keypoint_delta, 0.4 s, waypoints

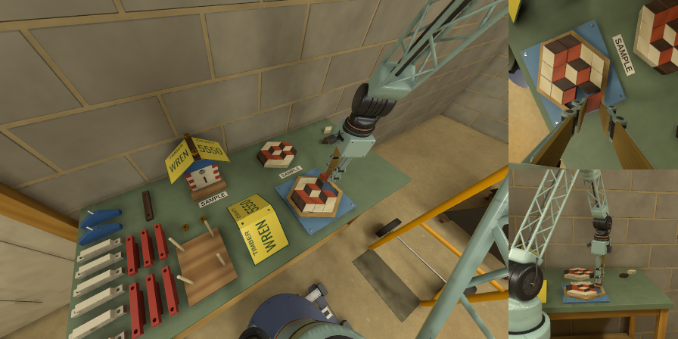R 339 584 461, 0 100 0, 3 0 100, 33. Base. Camera 671, 0 77 64, 100 0 0

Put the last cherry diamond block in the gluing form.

R500516499500500507500500491 B500500500
